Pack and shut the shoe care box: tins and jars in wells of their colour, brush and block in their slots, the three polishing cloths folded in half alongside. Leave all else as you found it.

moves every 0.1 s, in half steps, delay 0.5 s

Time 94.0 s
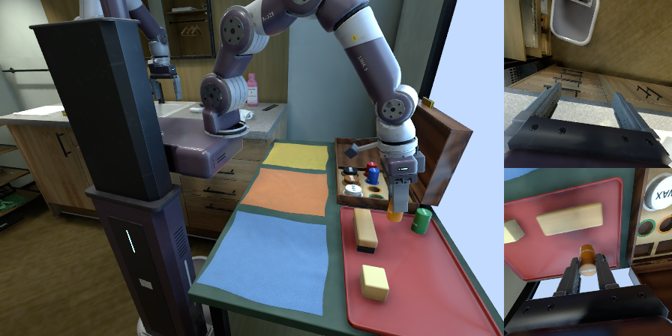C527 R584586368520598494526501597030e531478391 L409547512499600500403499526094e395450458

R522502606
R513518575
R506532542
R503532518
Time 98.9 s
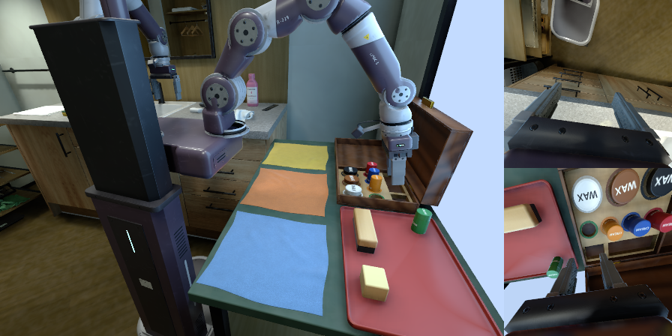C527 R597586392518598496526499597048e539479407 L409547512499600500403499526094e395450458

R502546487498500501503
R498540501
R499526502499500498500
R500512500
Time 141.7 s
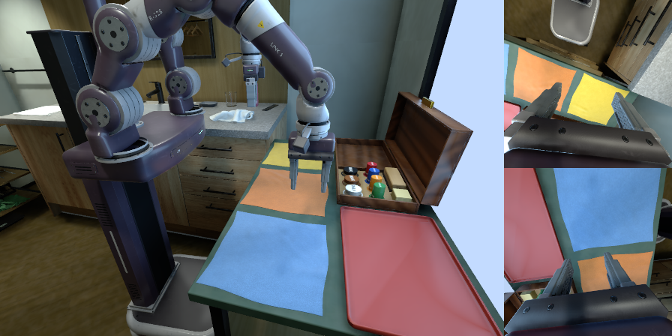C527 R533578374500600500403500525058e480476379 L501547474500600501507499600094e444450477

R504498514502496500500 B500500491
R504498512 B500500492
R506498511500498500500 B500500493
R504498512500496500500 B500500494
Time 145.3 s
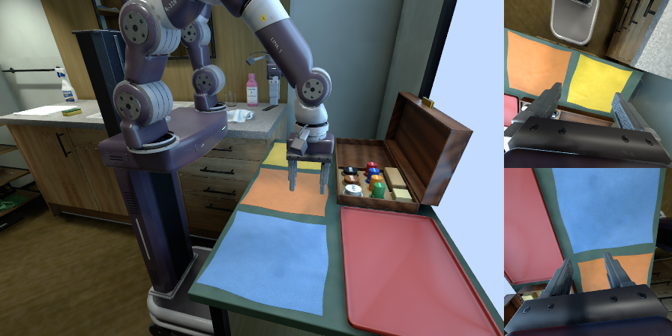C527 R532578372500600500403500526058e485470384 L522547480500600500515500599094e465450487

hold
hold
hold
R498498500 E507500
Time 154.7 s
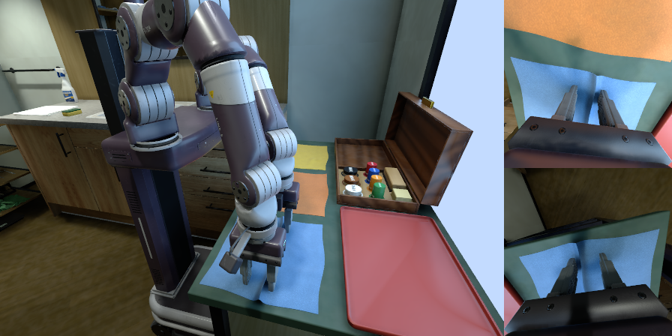C527 R503608334500600500404500530036e482488355 L516607373500600499596499471037e493505421

L499504504502500502497
L499504504500500500497
hold
hold
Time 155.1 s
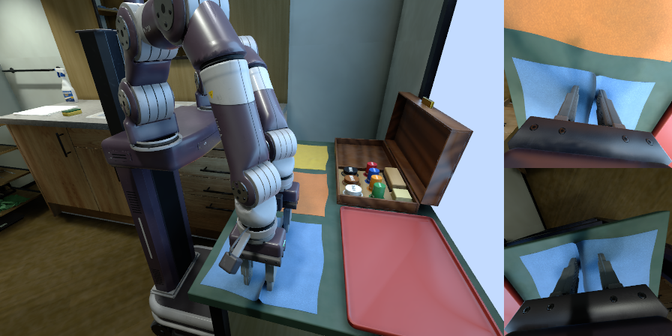C527 R503608334500600500404500530036e482488354 L516607373500600499596499471035e493505421

hold
R502504500500500498495 L498504502500500502496
hold
hold
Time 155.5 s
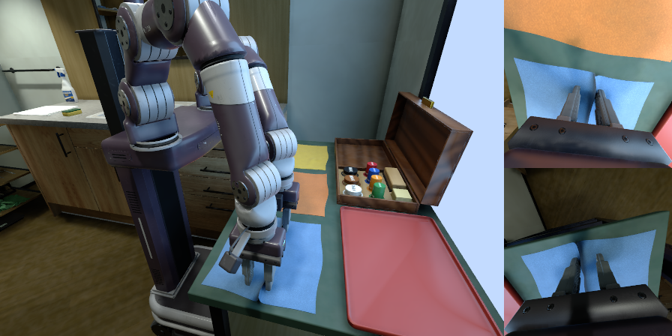C527 R502608334500600500405500530031e482488355 L516607373501600499596499471030e493506421

hold
R502504502498500498493 L498504502502500500495
hold
hold
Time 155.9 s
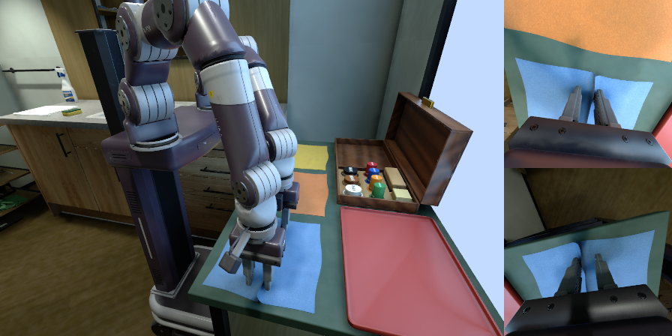C527 R502608334500600500404500530027e482488355 L516607373500600499596500471027e493506421

hold
R502504500500500500495 L499504504500500500494
hold
R502504500500500498500 L497504505500500502500
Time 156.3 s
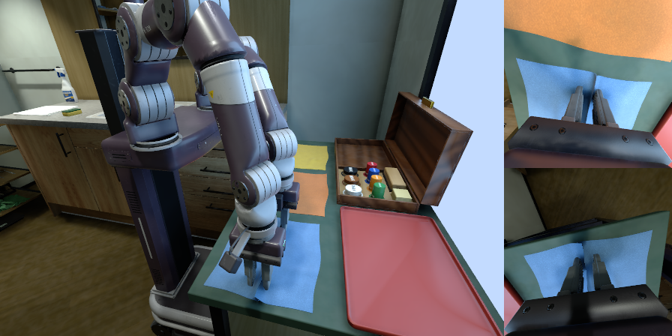C527 R503608334500600500404500530021e482488355 L516607373500600500596500471022e493506421

R500504502500500498497
hold
hold
hold
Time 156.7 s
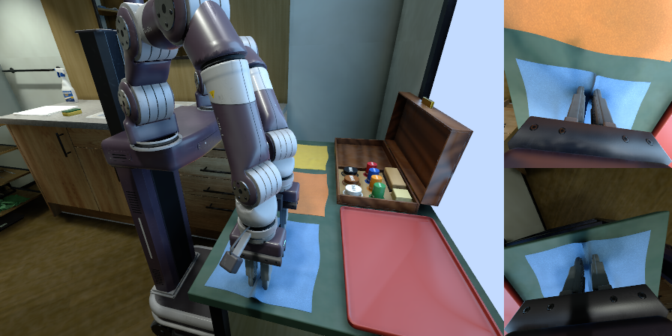C527 R503608334499600500404499529017e482488355 L516607373501600500596499471017e493506421

hold
R500498502500500500500 L500498502500500500500
hold
R498498502500500500503
R498498502
hold
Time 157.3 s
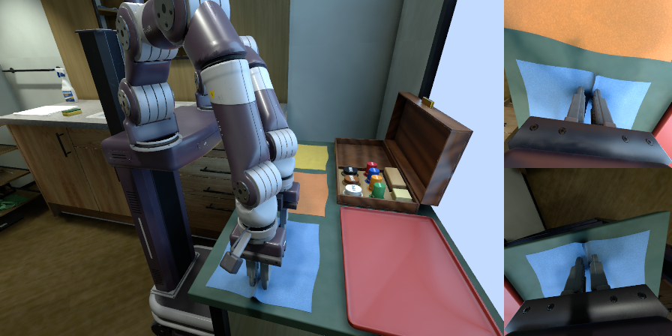C527 R503608334500600500404500529014e482488355 L516607373500600499596500471017e493506421

R498498502500500498497
L498500502
R498502500 L498502502
L498504502
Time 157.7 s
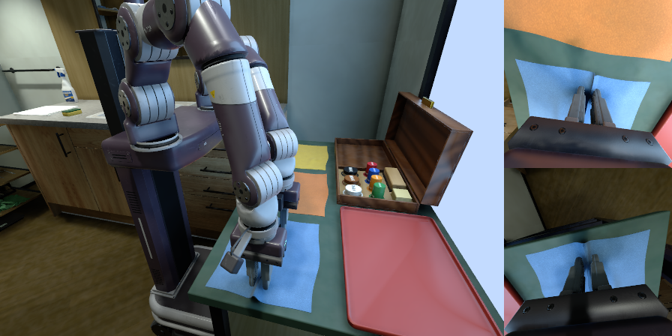C527 R503608334499600500404499529017e482487355 L516607373500600499596500471016e493505421

R498504502500500500497 L498504502500500500497
R498504502500500500496
hold
hold
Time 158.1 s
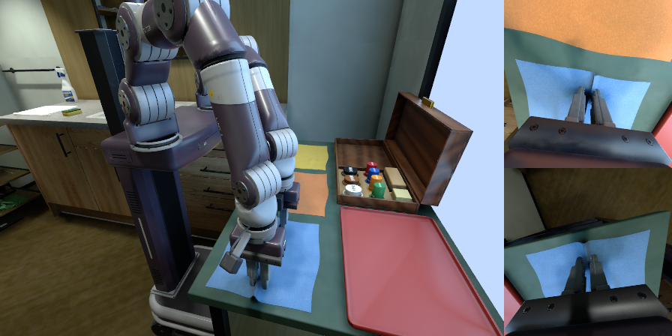C527 R503608334500600500404500529014e482487355 L516607373500600499596500471016e493505421

R500504500498500500495 L496504503500500500493
R500504500498500500495 L496504503500500500493
R500504500500500500500 L496504503
hold
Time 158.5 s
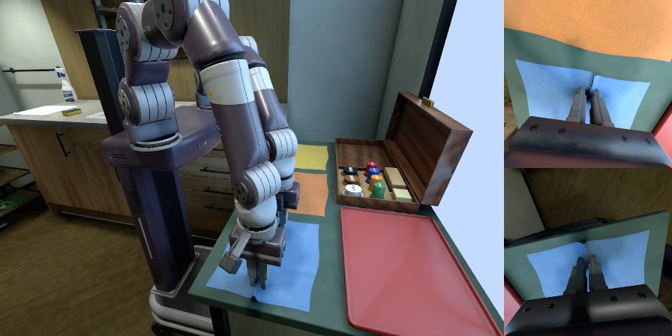C527 R503608334500600500404500529010e482488355 L516607373500600499596499471014e493506421

hold
hold
hold
hold
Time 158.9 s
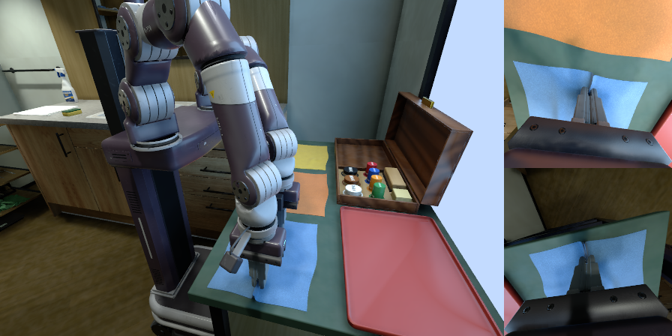C527 R503608334499600500404499529003e482488355 L516607373501600499596499471005e493506421

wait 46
R500498500 L496498503
R500492502e491500508 L496492503
R500484502e488494511 L498484502500502502495
R499476504e489488508 L499476504
R498472502498502498500e493480505 L498472502e500492502
R498474502 L498474502e497488505
R498470502500500498500 L498470502500500498500
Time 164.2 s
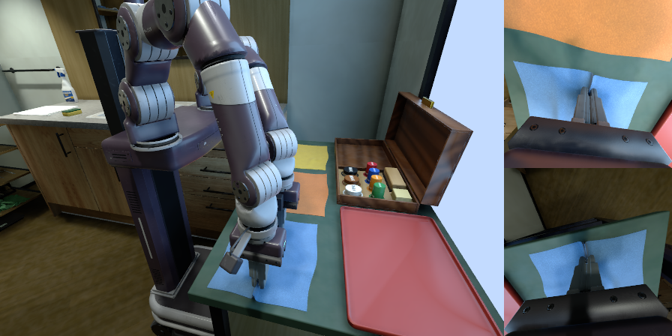C527 R503608334499600500404499529003e482488355 L516607373501600499596499471004e493506421

R498464502499500496500 L498464502499502496500
R498460502499500494500 L498460502499502494500
R498456502498500492500 L500454502498500492500
R498454502498500492500 L498454502498500492500
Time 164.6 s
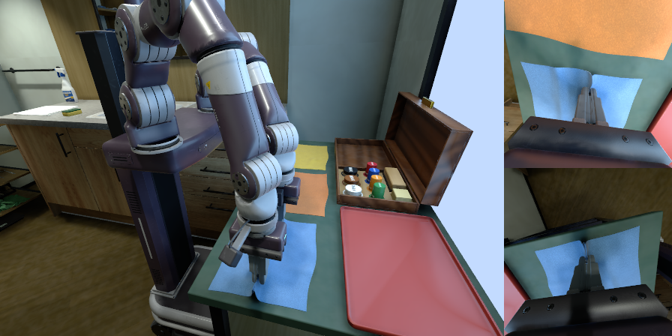C527 R503604334500600500405500530003e480485357 L516603373500600499595500470003e493503423

R498454502497500495500 L498454500498500492500
R498454500497500495500 L498456502498500492500
R498454502498500492500 L500454502498500492500
R498454502498500492500 L498454502498500492500
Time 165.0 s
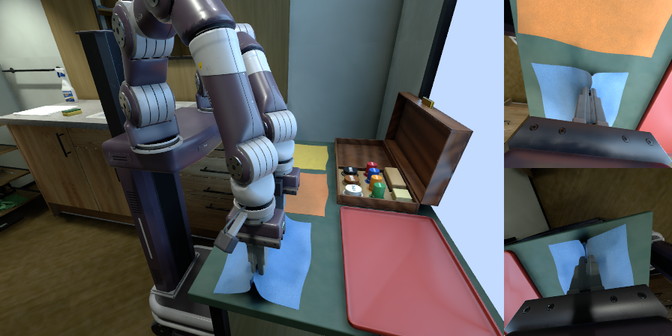C527 R503597334503600499405503530003e477479359 L516596373502600499595498469003e491498424

R499454504498500492500 L498454502498500492500
R500454508498500490500 L502454508496500491500
R500458512496500491500 L502458512496500491500
R503466514496500491500 L503466514498500490500
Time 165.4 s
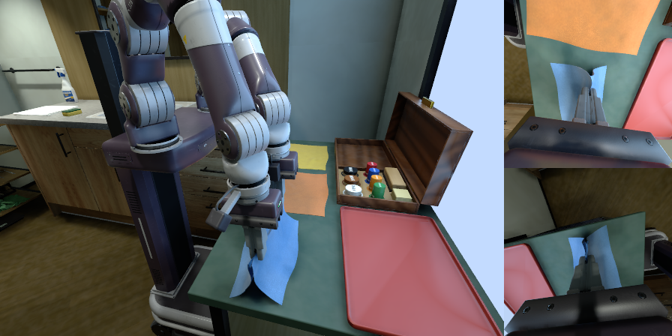C527 R503588334508600497405509530003e471472363 L516587373508600497595492470003e488490427

R502474512498500492500 L502476512498500490500
R501486506
R500494502500500498500 L499496504
hold
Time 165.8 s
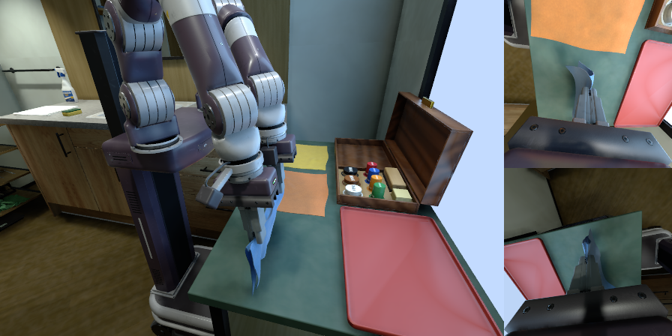C527 R503578334515599495406515530003e465466369 L516577373514599495594485470003e486483430

hold
L498498502
hold
hold
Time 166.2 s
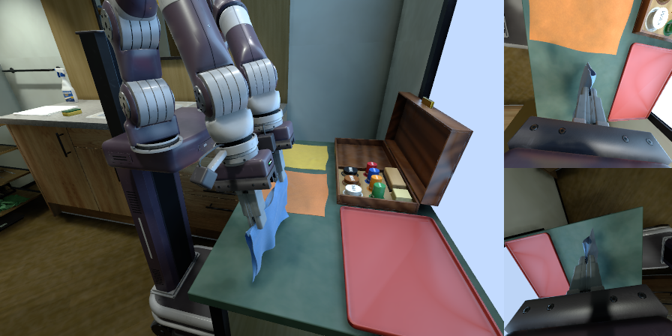C527 R503573336520598494407521530003e462463372 L517572375520598493593479470003e483479433

hold
hold
hold
hold
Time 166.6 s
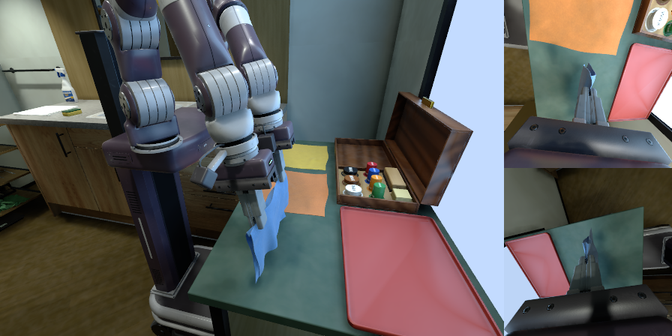C527 R503573336520598493407521530003e461463373 L517572375520598494593479470003e484479434

hold
hold
hold
hold
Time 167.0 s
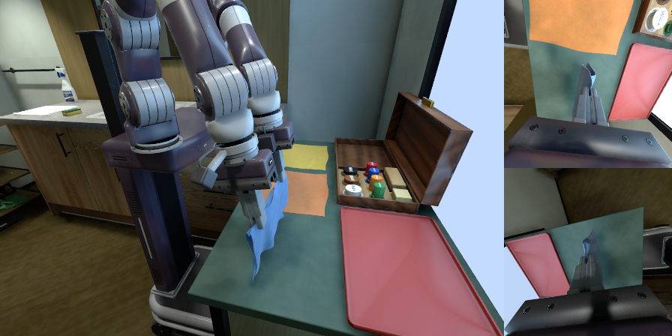C527 R503573336520598493407521530003e461463373 L517572375520598494593479470003e483479433

hold
hold
hold
hold
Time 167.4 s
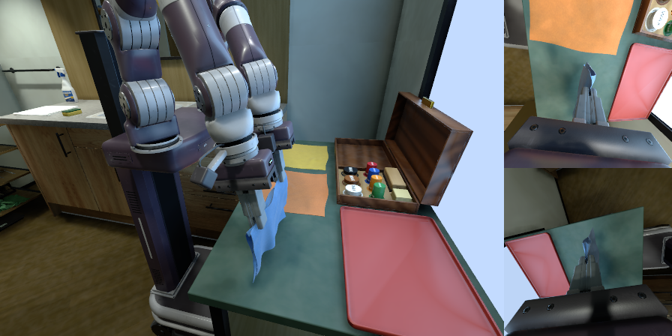C527 R503573336520598493407521530003e461463373 L517572375520598494593479470003e483479433

hold
hold
hold
B500503500
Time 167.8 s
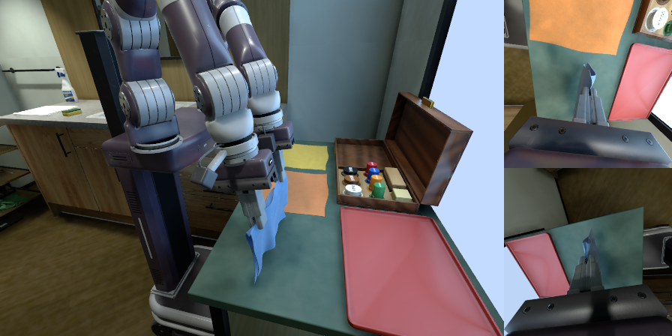C527 R503573336520598493407521530003e461463373 L517572375520598494593479470003e483479433

B501515500
B502530500
B503543500
B503550501
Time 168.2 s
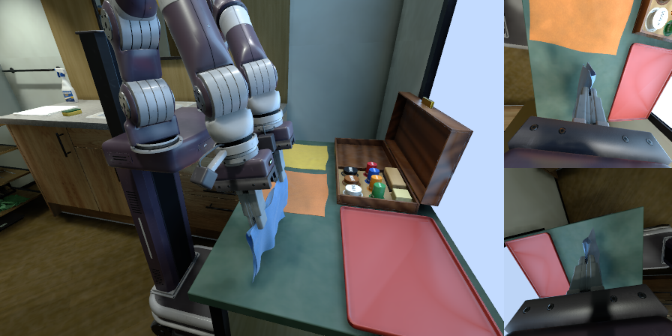C527 R503573336520598493407521530003e461463373 L517572375520598494593479470003e483479433

B503548501
B502539500
B501524500
hold
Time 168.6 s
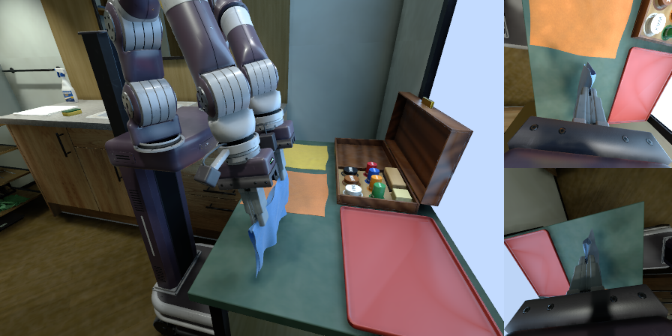C527 R505573340520598494407521530003e463463379 L518572380520598494593479470003e485479439

hold
hold
hold
hold
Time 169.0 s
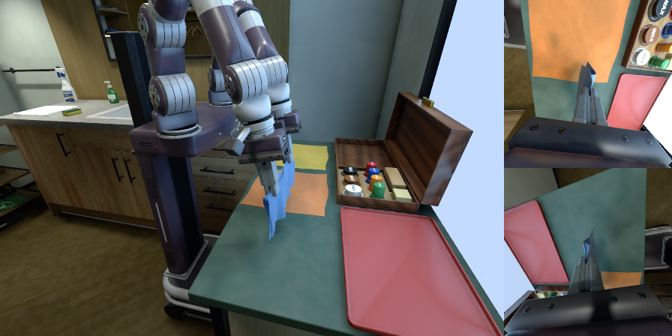C527 R512572362520598493407521529003e469463397 L525572401519598493593479471003e491479458

hold
R498498502
hold
hold
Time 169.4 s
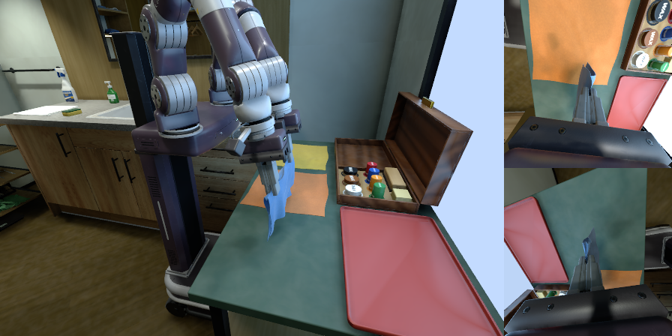C527 R512573362520598494407521529003e470463399 L525572401520598494593479470003e492479460

hold
hold
hold
hold
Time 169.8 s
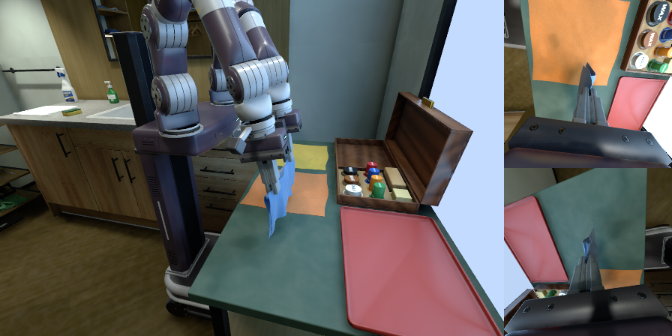C527 R512573363520598493407521529003e470463399 L525572402520598494593479471003e492479460

hold
R510496522 L509496523
R521494547500500498500 L521494547500500498500
R534492571 L532492569
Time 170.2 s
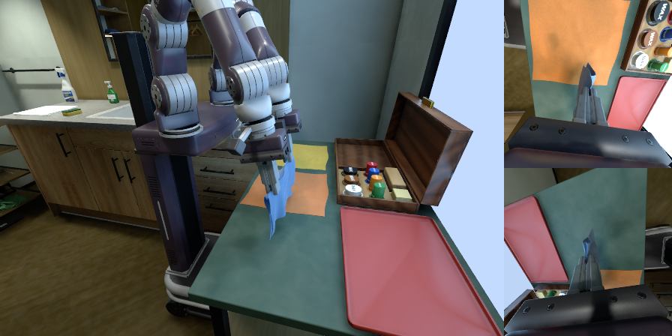C527 R512573363520598493407521529003e470463399 L525572402520598494593479471003e492479460

R543492585499498496500 L539492586499498496500
R549490592 L545490593
R549490596501498496500 L545490593499498496500
R549492594501498496500 L545490593
R547492595501498496500 L545492593501498496500
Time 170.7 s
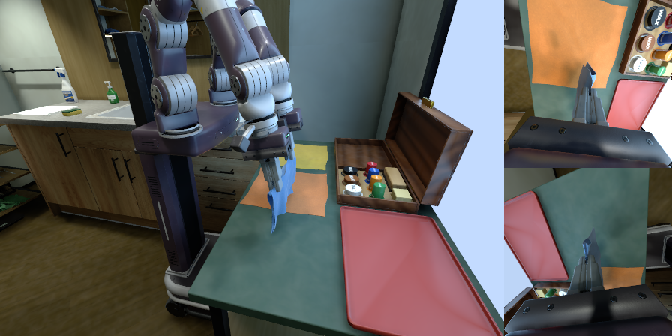C527 R514573367521598493407522529003e470462402 L528572406520598494593479471003e493477463

R547490597501498496500 L545492593501496496500
R547490597501498496500 L545490593
R549492594501498496500 L544490591499498496500
R551492594501498496500 L548492590
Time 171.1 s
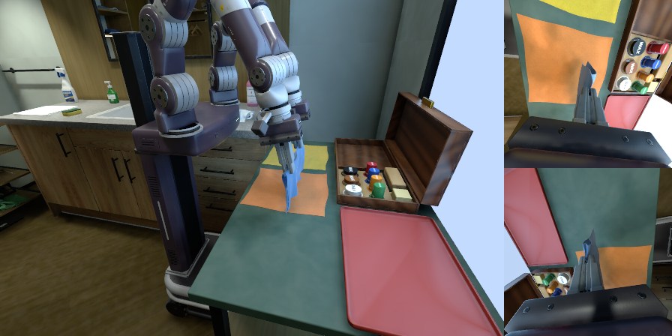C527 R524571385522597492407524528003e473460410 L537570425522597492593477472003e496470474

R551494592501498496500 L550492590501498494500
R555494591501498496500 L552492590501498494500
R556494591501498494500 L554494587501498494500
R556494587501500494500 L557494585499498494500
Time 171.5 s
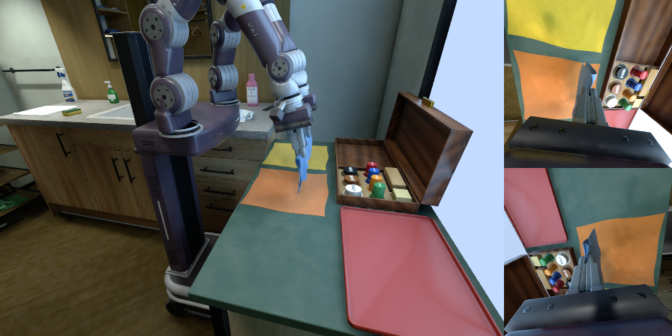C527 R534570404525597492407526527003e477460418 L547569444524597492593475473003e498465485

R560494586501500494500 L560494586499500494500
R562496586501498494500 L561494584501500494500
R559496584501498494500 L563496581500500492500
R561496582500500492500 L562496580498500492500
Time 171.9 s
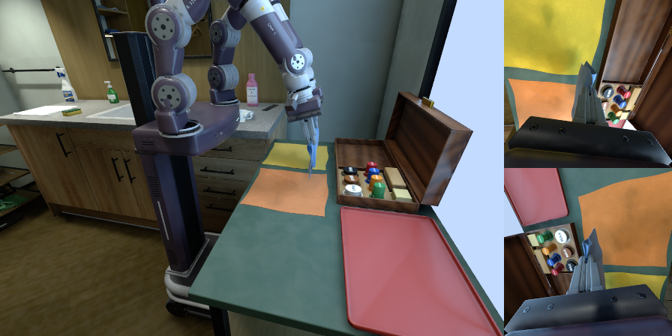C527 R546568423527596491408528526003e482463426 L558568463527596492592471474003e501463495

R566496575500500492500 L568494574498498492500
R572498563498500490500 L572496565498498490500
R578500544498500488500 L580500545498500488500
R584502524497500486500 L586502524497500486500
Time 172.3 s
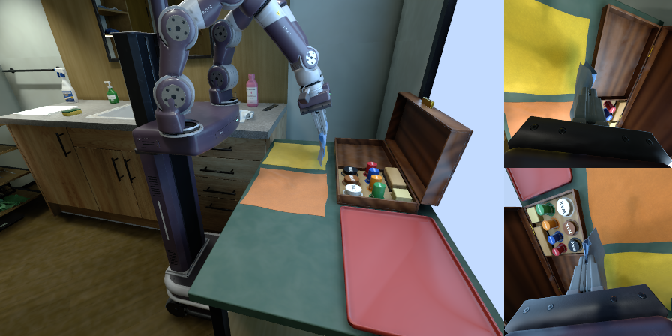C527 R559568441531595491409532525003e490467435 L570567481530595491591468475003e506463503

R586502504497500484500 L586502504497500484500
R583502488497500482500 L584502490497500482500
R577504479497500482500 L579502478497500482500
R575504477497498484500 L577504475497500484500
